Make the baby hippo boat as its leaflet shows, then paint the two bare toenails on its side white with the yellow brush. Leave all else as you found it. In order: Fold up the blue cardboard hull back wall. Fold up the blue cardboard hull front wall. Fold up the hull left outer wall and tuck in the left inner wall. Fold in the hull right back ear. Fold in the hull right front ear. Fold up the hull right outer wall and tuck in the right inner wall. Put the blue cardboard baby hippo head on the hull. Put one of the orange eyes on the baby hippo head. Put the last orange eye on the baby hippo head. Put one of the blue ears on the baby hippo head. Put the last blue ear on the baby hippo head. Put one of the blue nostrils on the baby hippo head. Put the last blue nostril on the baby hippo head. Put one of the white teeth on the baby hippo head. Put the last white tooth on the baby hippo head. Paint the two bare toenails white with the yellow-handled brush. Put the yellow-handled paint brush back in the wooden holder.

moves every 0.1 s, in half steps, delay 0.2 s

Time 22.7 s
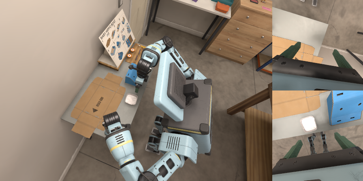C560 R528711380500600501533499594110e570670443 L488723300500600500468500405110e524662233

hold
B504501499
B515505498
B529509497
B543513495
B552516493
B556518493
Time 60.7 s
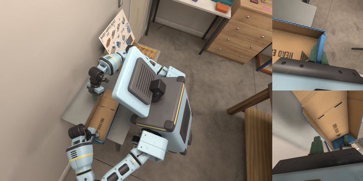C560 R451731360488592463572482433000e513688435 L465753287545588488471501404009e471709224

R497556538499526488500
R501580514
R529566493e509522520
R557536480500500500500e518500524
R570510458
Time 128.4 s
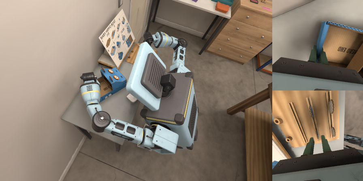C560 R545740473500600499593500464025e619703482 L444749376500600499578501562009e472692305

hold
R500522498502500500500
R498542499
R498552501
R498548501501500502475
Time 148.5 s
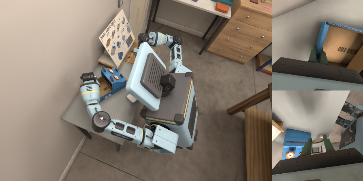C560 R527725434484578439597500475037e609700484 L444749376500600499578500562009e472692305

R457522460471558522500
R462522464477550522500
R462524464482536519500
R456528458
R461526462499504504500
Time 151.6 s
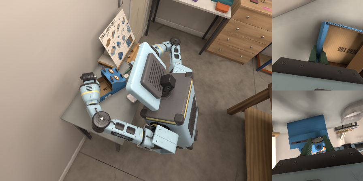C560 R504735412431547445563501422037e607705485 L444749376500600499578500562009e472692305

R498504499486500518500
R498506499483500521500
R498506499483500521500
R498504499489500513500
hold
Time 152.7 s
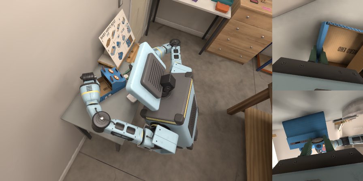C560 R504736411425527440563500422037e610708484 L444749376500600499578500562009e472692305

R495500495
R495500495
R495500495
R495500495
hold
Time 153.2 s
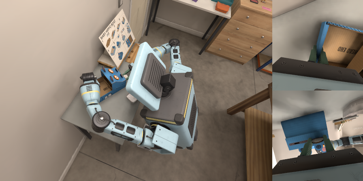C560 R502736410425527440563500422037e608708485 L444749376500600499578500562009e472692305

R498500501500500500511
R500500500
hold
hold
R502500501
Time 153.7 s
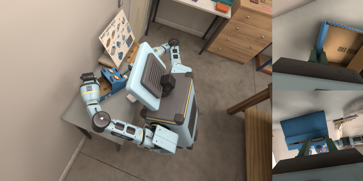C560 R502736410425527440563500422048e607708485 L444749376500600499578500562009e472692305

R513496511
R523492519
R529488524
R529488524
R530490527501496498500
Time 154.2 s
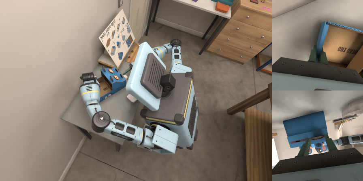C560 R506734413425527440563500422048e614708484 L444749376500600499578500562009e472692305

R533492533508486492500
R539490538515474488500
R542488541519466485500
R545488548522458482500
R549490555530450480500
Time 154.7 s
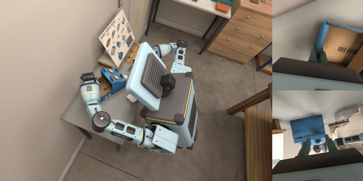C560 R514732422435537433572501431048e623707481 L444749376500600499578500562009e472692305

R553492563536444478500
R557496568543440481500
R560498571546438486500
R560502573549436491506
R560506573550436495500
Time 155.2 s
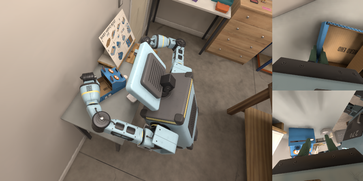C560 R529730438479567428597502474048e617705483 L444749376500600499578500562009e472692305

R560508573552436501500
R561510575551438507500
R561514575549438512500
R559518576546436517500
R558520574543436524500
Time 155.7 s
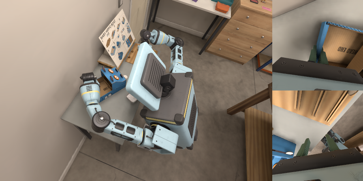C560 R546731457511592463594502533054e612703484 L444749376500600499578500562009e472692305

R558522574541438531500
R560522573536438534500e616516453
R560524573532438535500e626524436
R557526570528438536500e625532422
R542520551520454528500
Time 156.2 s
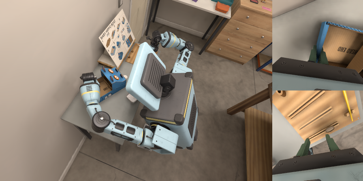C560 R562737477495600501559502581054e634705477 L444749376500600499578500562009e472692305

R520508522510478514500
hold
hold
R498504500
R495522503
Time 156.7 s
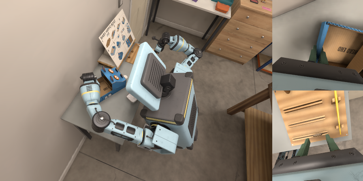C560 R569740486477597509535500594054e653710464 L444749376500600499578500562009e472692305

R491542504
R489550505
R489546505500500500480
R492528502
R498510501
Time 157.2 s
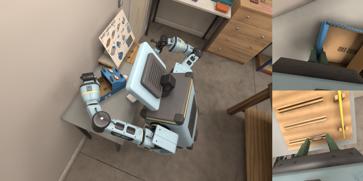C560 R567749486477597509535500594052e653709464 L444749376500600499578500562009e472692305

hold
R500498500
R495468495498504499496e485506512
R487436489497510495500
R466428472489530482500
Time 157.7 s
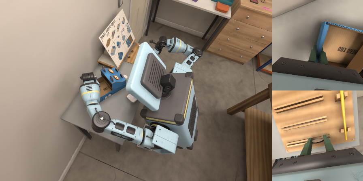C560 R566750487477597509536500593037e653709464 L444749376500600499578500562009e472692305

R445440454480552470500
R428450444474566463500
R425454441468568465500
R426460438463568470500
R426466438462568475500
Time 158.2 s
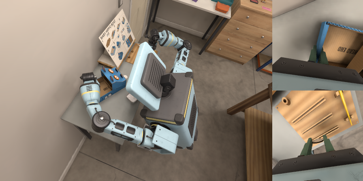C560 R551732475504600494575501566037e622703482 L444749376500600499578500562009e472692305

R424474439460568479500
R425478441457570486500
R425486441455570493500
R424492439454570499500
R424498439454570506500
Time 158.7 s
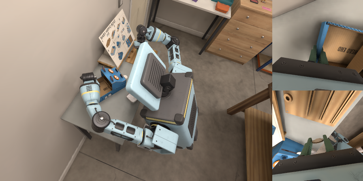C560 R533725460506591458599500514037e603702485 L444749376500600499578500562009e472692305

R425504441455570512500e535506499
R425512443459568517500
R428518444460568521500
R431524448465566524500
R434526453470562526500
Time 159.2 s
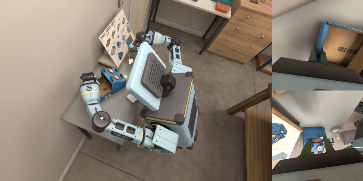C560 R512727444464566434588500452037e606704485 L444749376500600499578501562009e472692305

R439528454477546522500
R443530455488522511500
R458526463
R479514483
hold
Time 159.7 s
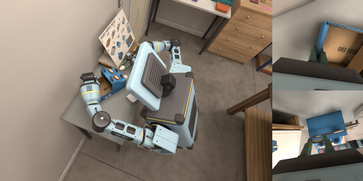C560 R495734431432545443564498423037e608708484 L444749376500600499578500562009e472692305

hold
R502500499
hold
hold
R498506499505500497500
R495510497511502493500
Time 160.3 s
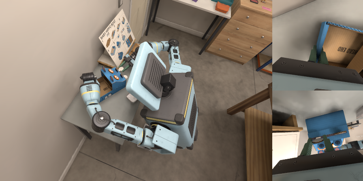C560 R494735429431545443563499423037e605709485 L444749376500600499578500562009e472692305

R495506497
hold
hold
R500500500
R497500497
R495500495
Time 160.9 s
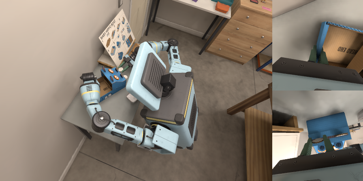C560 R493737429432550446563501422037e603708485 L444749376500600499578500562009e472692305

R492500494
R492500494
R500500500 L500500500
L502498501
R502500501
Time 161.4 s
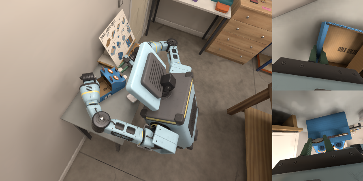C560 R492737428432550446563501422037e602709485 L443749376500600499578501563009e472692305

hold
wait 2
R499498498
R498496499
R498494499
hold
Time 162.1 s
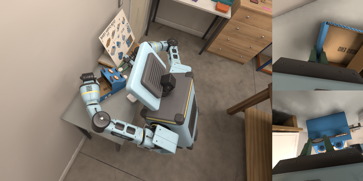C560 R492736428432550446563501422037e602709485 L443749376500600499578500562009e472692304

R497500497494500508500
R497504497486500518500
R498506499481500521500
R498506499483500521500
R498504499491500513500
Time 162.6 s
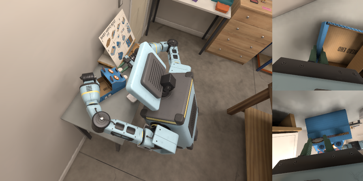C560 R492736428429541443563501422037e603710485 L444749376500600499578500562009e472692304

R498502501497502505500
hold
R500500500500500500500
hold
R500500500501500498500
R504500501508500490500
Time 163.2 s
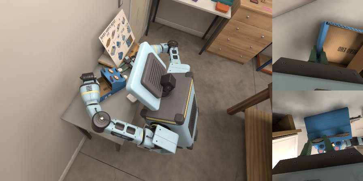C560 R491737428426531441562501422037e605713485 L444749376500600499578500562009e472692305

R507500504514498482500
R510498508517498479500
R508498508515500480500
R505500505511502487500
hold
